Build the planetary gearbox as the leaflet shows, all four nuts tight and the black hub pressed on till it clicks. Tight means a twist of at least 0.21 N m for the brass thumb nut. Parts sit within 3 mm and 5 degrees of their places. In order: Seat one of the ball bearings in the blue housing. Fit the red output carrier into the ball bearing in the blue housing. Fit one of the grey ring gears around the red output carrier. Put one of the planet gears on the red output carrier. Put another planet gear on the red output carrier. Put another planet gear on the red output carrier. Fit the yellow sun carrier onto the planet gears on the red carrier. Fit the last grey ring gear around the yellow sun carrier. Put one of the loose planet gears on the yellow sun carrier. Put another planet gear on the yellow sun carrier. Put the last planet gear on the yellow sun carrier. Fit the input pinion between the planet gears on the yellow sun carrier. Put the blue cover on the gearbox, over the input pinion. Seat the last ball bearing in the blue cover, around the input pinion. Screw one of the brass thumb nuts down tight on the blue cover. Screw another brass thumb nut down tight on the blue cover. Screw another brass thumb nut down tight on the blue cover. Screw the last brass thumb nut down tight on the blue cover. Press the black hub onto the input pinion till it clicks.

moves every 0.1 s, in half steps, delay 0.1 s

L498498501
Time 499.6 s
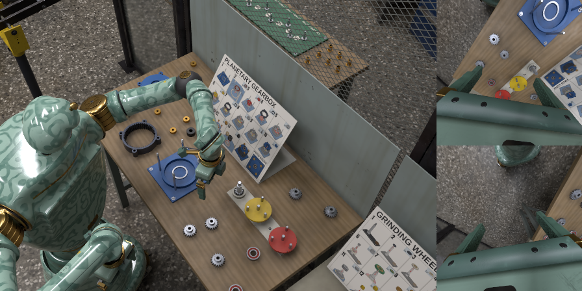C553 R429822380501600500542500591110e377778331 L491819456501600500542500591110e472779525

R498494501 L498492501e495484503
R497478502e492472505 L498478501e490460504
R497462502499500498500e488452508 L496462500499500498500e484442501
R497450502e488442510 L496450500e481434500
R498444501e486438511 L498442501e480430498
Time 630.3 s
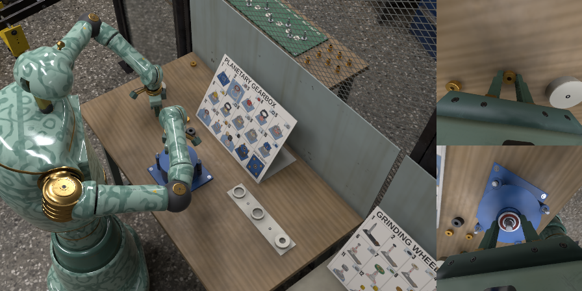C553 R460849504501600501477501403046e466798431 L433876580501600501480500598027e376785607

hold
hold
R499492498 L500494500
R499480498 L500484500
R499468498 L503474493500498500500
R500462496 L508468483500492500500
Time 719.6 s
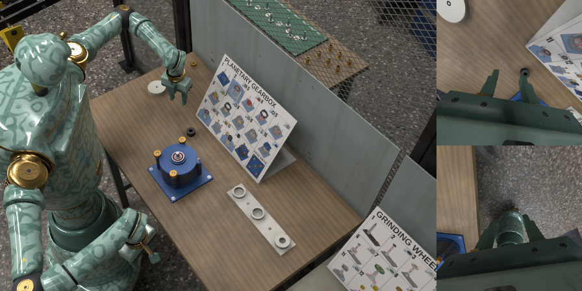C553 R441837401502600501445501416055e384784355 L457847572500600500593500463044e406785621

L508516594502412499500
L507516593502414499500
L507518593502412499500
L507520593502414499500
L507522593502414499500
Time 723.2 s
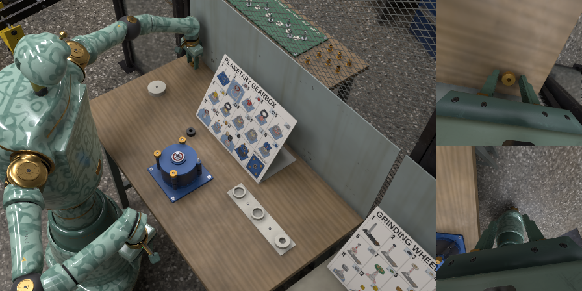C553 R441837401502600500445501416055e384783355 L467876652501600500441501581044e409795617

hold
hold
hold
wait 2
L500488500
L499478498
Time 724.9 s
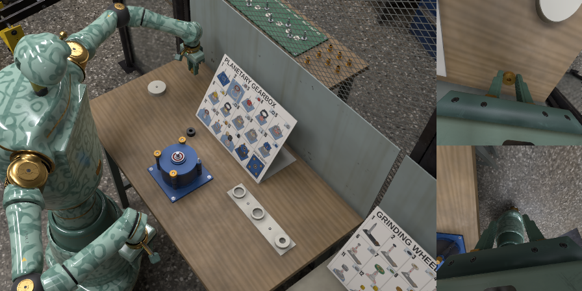C553 R441837401501600500445501416055e384783355 L469862625501600501436500577026e399785623

L508466398497494499500
L508466398497494499500
L508466398498494501500e530496488
L508470398501494502500e537496484
L509474395500494500500e544498479
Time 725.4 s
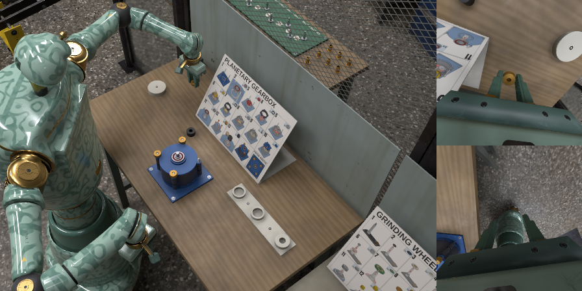C553 R441837401501600500445501416055e384784355 L471852597501600500432501573026e404784622

L509480395498494501500e548500474
L507484396498494501500
L508486393500494500500
L506488394500494500500
L507486396499494498500
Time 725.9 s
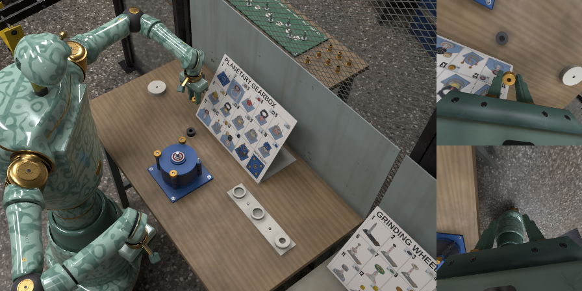C553 R441837401502600500445501416055e384784355 L473847568501600501427500569026e418784614

L509486395499494498500
L507488396498494501500
L507488396498494501500
L508486393499492498500
L507486396499494498500
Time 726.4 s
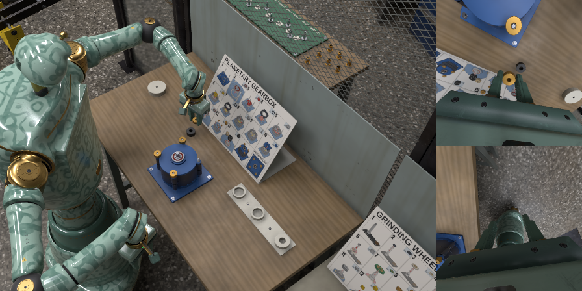C553 R441837401501600500445501416055e384784355 L475844538500600500423500564026e434783598

L507486396499494498500
L507488399500494500500
L506490409500494500500
L504492424499496498500
L503494441499496498500
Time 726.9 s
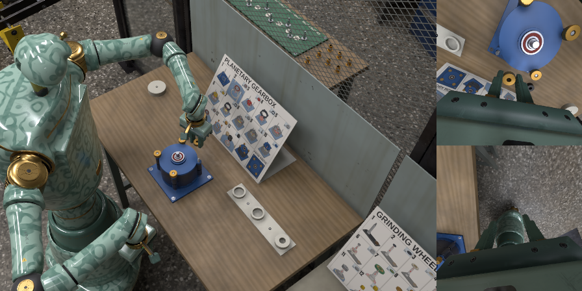C553 R441837401501600500445501416055e384784355 L477841510500600501419499559026e446781575

L503496460
L502498477
L501498490
hold
hold
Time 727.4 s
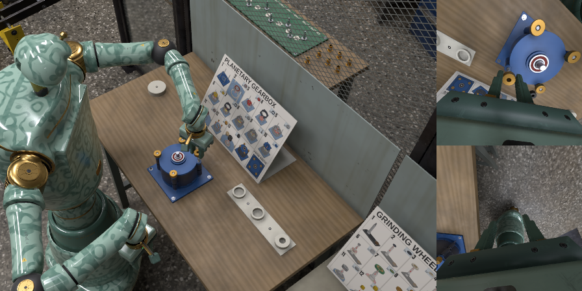C553 R441837401502600500445501416055e384784355 L478840500501600501418500557026e448780566

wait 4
L498500501
hold
hold
L498498501
hold
L500500500
L500508500498500501500
L502516499
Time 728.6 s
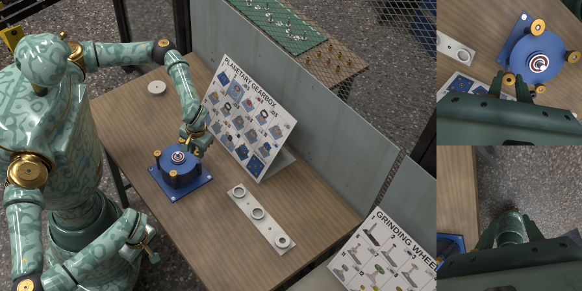C553 R441837401502600500445501416055e384784355 L478841500501600500418500558026e448780566

L502520499
L500522500
L500520500497500499500
L498518501
L498516501
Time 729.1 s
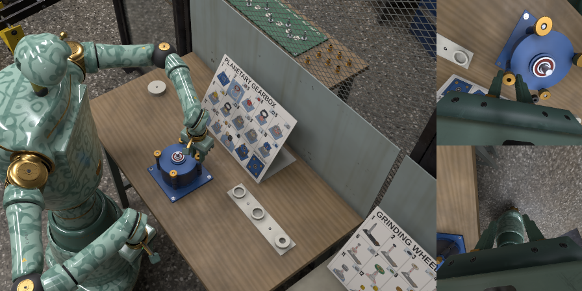C553 R441837401502600500445501416055e384784355 L478846500500600499418501558026e448784566

L500514500
L498508501
L498504501
hold
hold
L498504501500548500500
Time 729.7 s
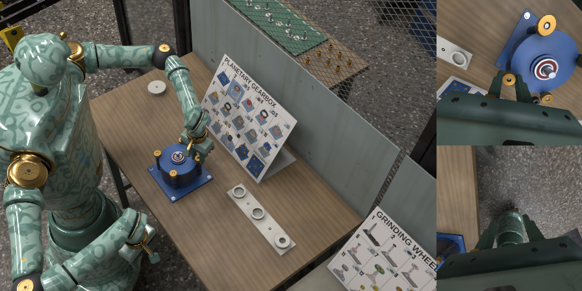C553 R441837401502600500445501416055e384784355 L478849500500600499418501558026e448786566

L497504502500596500500
L498504504500612500500e496532500
L498504504500612500500
L498504504500612500500
L499504503500614500500
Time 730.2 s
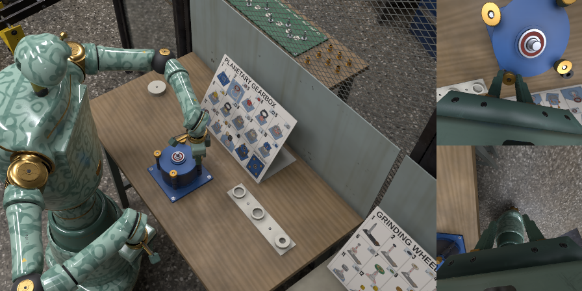C553 R441837401502600500445501416055e384784355 L478849501500600499494501600026e447791566

L499504503499614498500
L499504503499616498500
L501504502500614500500
L500504500500614500500e491530494
L500504500500614500500
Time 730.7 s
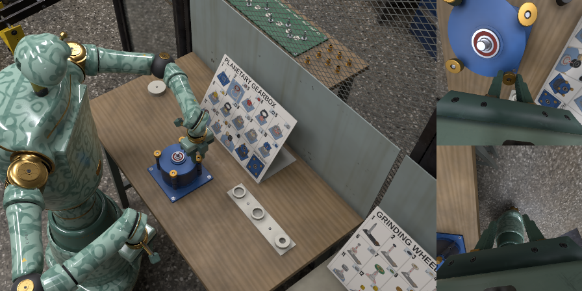C553 R441837401502600500445501416055e384784355 L479849501500600500586500552026e446796566

L500504500500614500500
L500504500500614500500
L499504498500614500500
L499504498500614500500e492530491
L499504498500614500500
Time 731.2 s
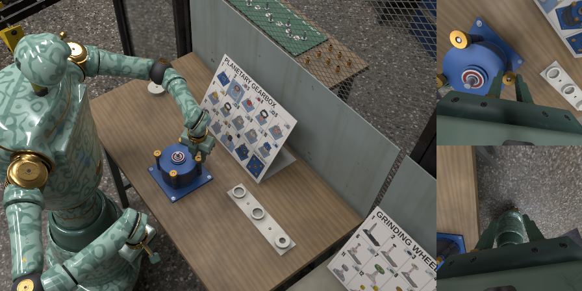C553 R441837401501600500445501416055e384783355 L479849501501600500586499449026e444802565

L498504497500614500500
L498504497500616500500
L496504498500614500500
L496504498500614500500e487530487
L496504498498614501500
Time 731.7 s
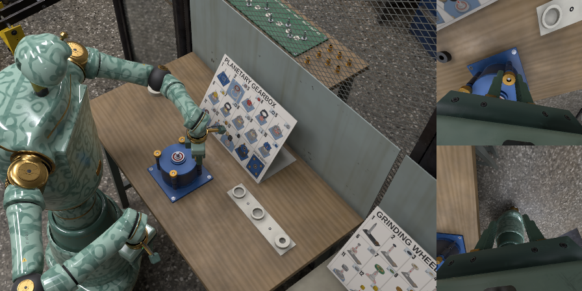C553 R441837401501600500445501416055e384784355 L480849501501600500495500400026e442808562

L496504498498614501500
L494504499500614500500
L494504499500616500500
L494504499498614501500e485528484
L494504499498606501500
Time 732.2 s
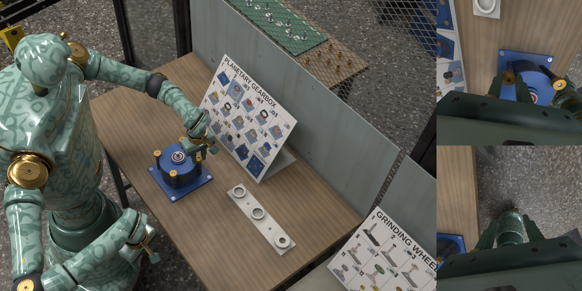C553 R441837401501600500445501416055e384784355 L479849500501600499409501459026e440814559

L496504500500566500500
L496504500500524500500
hold
hold
L496504500501500502515
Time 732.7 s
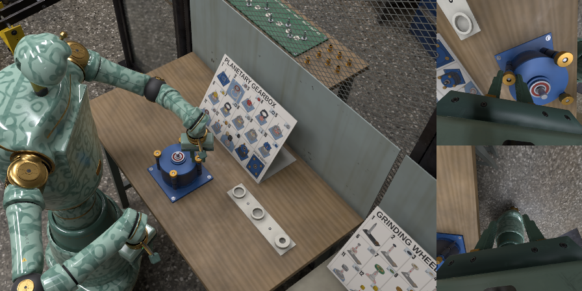C553 R441837401501600500445501416055e384784355 L479849500501600499400501497026e438817557

L496504500499500503510
L498504501
hold
L500498500502474499500
L498498501502426499500
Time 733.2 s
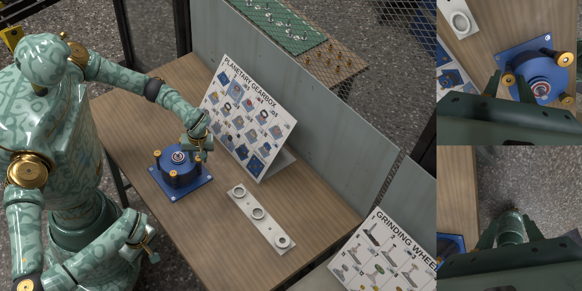C553 R441837401502600500445501416055e384784355 L479850500500600499400500495036e438817556

L498498501500394500500e509484513
L498498501500386500500
L500498500500386500500
L501498502500386500500e508482512
L498498501500384500500
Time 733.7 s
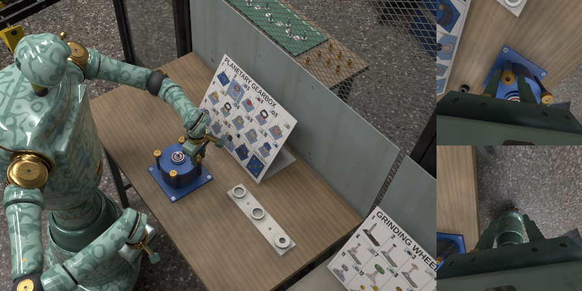C553 R441837401502600500445501416055e384784355 L479849500501600499452500412036e440812560

L498498501500384500500
L501498502500386500500
L500498500500384500500
L498498501498384501500e507484507
L498498501498384501500
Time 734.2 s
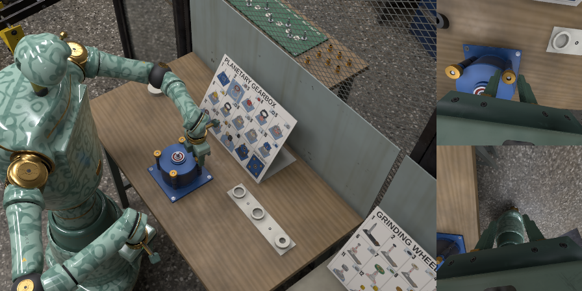C553 R441837401502600500445501416055e384784355 L479849500501600499558499419036e443806563

L500498500501386502500
L500500500501384502500
L498498501500386500500
L499498503500384500500e504482507
L499498503500382500500
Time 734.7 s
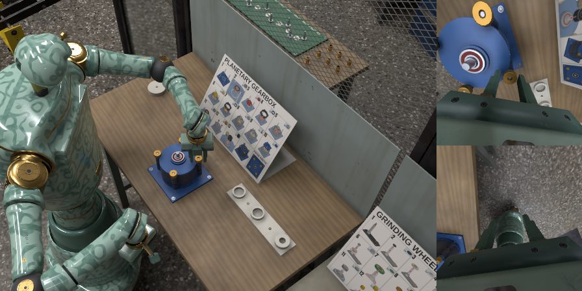C553 R441837401502600500445501416055e384784355 L479849500501600499599499516036e445800565

L498498501500384500500
L500498500498386501500
L500498500498386501500
L498498501501384502500
L498498501501382502500e504482500
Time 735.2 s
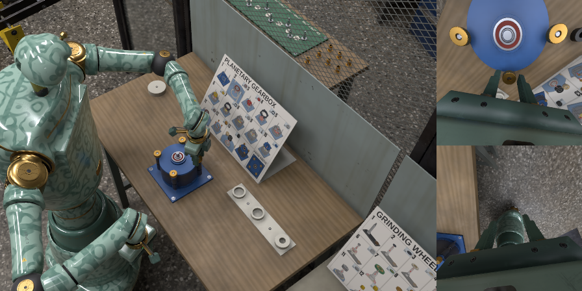C553 R441837401502600500445501416055e384784355 L479849501501600499529500596036e446793566

L500498500500410500477
L500500500500460500500
hold
hold
L498498501499528498500
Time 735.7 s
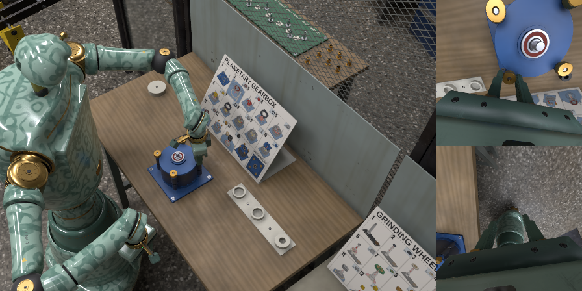C553 R441837401502600500445501416055e384784355 L479849501500600500477500597027e447790566

L498498501499574498500
L498500501500606500500
L498500501500616500500
L498500501500614500500
L498500501500614500500
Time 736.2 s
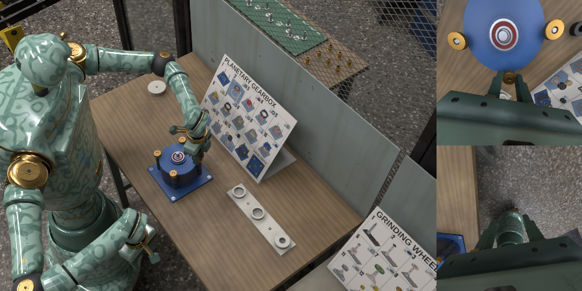C553 R441837401502600500445501416055e384784355 L479849501501600500556500583027e446794566

L498500501500616500500e492528495
L498500501500618500500
L497500499500616500500
L497500499500616500500
L497500499500616500500
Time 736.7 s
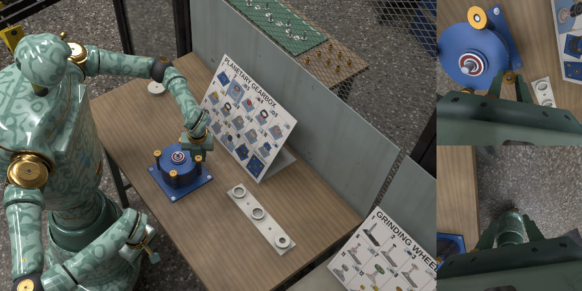C553 R441837401501600500445501416055e384784355 L479849501501600500599499487027e445800565

L497500499500616500500e492526491
L497500499500616500500
L497500499500618500500
L497500499500616500500e491524489
L497500499500616500500
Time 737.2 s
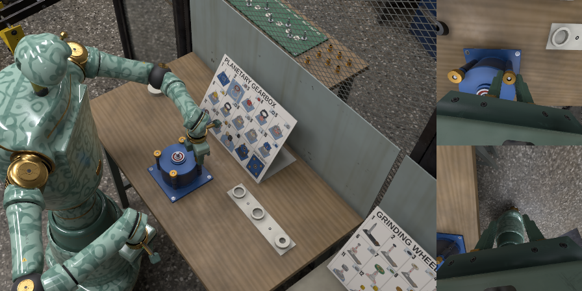C553 R441837401501600500445501416055e384784355 L479849501501600499531499405027e443806563

L497500499500616500500
L496500500500616500500e491524487
L496500500500616500500
L496500500500616500500
L497500499500616500500e489522483
